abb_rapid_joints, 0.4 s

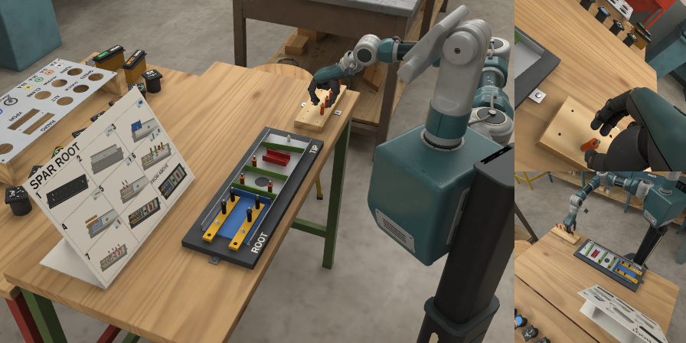R joints 92 58 -100 89 92 -42 0, 630 -228 79, 3 3 -100, 86 52 4, 24, tips 15 27 124, 24 67 126, 6 66 126, -10 40 66, -22 39 59. Torso joints 693. Base. Camera -437 768 1013, 63 -44 -64, -58 -82 0
MoveAbsJ [92.2,57.9,-100.2,89.2,91.7,-42.4,-0.1], vmax, fine, tool0;
g_MoveTo 24.4;
Set_thumb [15.0,27.1,124.2];
Set_index [23.6,66.6,125.6];
Set_middle [6.1,66.4,125.5];
Set_ring [-9.5,40.2,65.9];
Set_little [-21.5,39.1,59.4];
Set_torso [692.8];
Set_base [0.0,0.0,0.0];

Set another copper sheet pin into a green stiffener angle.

MoveAbsJ [91.4,57.4,-102.6,88.0,91.9,-39.2,-1.1], vmax, fine, tool0;
g_MoveTo 24.6;
Set_thumb [15.5,27.2,124.2];
Set_index [23.6,66.8,125.4];
Set_middle [6.1,66.3,125.5];
Set_ring [-9.5,40.2,66.1];
Set_little [-21.4,39.1,59.5];
